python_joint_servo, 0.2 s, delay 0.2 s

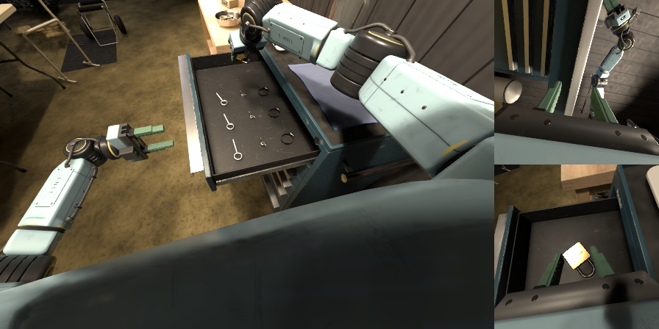R joints 79 19 -74 51 -124 57 29, 735 -172 116, 64 8 -76, 12 -99 0, 51. L joints 26 32 -26 79 -52 75 1, 457 131 63, 0 -100 1, -1 1 100, 56. Torso joints 272. Camera 87 -18 436, 50 -14 -86, -26 -96 0
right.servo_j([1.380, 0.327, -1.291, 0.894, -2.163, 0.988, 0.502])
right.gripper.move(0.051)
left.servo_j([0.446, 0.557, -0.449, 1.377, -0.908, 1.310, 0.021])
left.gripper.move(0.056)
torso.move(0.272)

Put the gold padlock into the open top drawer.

right.servo_j([1.295, 0.199, -1.346, 0.718, -2.315, 0.900, 0.724])
right.gripper.move(0.041)
left.servo_j([0.445, 0.558, -0.449, 1.379, -0.908, 1.309, 0.021])
